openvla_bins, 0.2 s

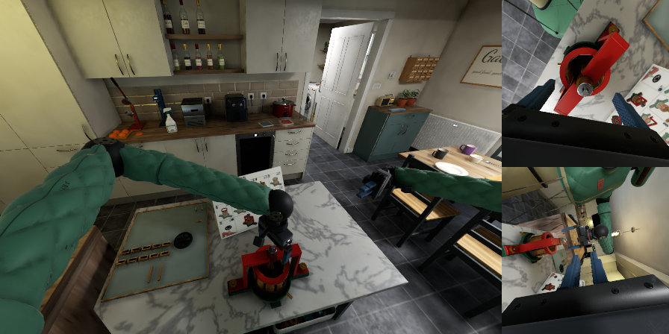R 421 95 651, -87 28 -41, 0 -83 -56, 20. L 76 280 602, 1 83 56, -60 -45 66, 108. Base. Camera 826, 0 -83 -56

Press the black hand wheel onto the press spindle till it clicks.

128 128 128 128 128 128 45 115 104 118 128 116 120 250 128 128 128
